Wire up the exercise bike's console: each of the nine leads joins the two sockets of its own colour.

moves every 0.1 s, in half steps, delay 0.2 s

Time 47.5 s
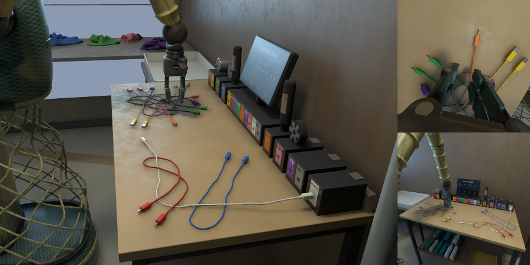C526 R481612567500600500401500484038e428450541

R492494626e487510581
R492496628502502501505e488512579
R492494628502504501500e486514577
R494492627502504501504e483518574
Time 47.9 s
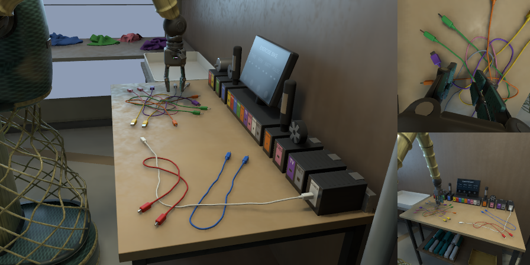C526 R479611594500600499401500486047e425452560

R495494625e483522572
R493496624501502498504e500526549
R493502622501504498500e518532527
R494510610e528542520
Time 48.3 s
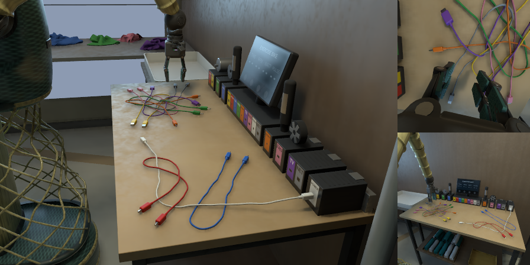C526 R478609625500600499401500489055e422457576

R496526580502502501500e528542520
R498534549e527538515
R498526522e522526502
R500514506e517514492
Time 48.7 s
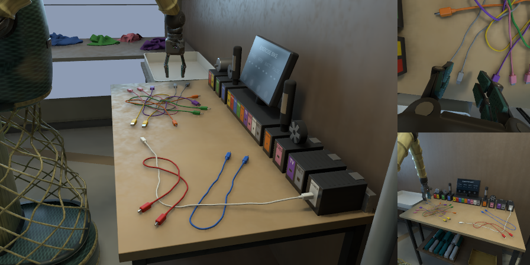C526 R477614640500600499401500490055e428466580

Re508504492
hold
hold
R501512498500502500473
